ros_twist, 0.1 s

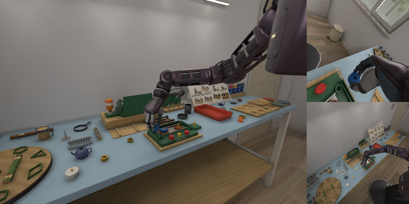R 439 -145 87, 1 1 -100, 11 99 1, 23, tips 12 20 105, 20 55 106, 5 55 104, -8 36 47, -18 35 43. Base. Camera 144 316 355, 52 -80 -29, -84 -55 -1

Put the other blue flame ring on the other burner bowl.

twist: {linear: {x: -0.063, y: -0.221, z: -0.010}, angular: {x: 0.04, y: 0.03, z: -0.16}}
gripper: {position: 0.008}
thumb: {thumb_x: 0.000, thumb_y: 0.000, thumb_z: 0.000}
index: {index_x: 0.000, index_y: 0.000, index_z: 0.000}
middle: {middle_x: 0.000, middle_y: 0.000, middle_z: 0.000}
ring: {ring_x: 0.000, ring_y: 0.000, ring_z: 0.000}
little: {little_x: 0.000, little_y: 0.000, little_z: 0.000}
cmd_vel: {linear: {x: 0.000, y: 0.000}, angular: {z: 0.00}}
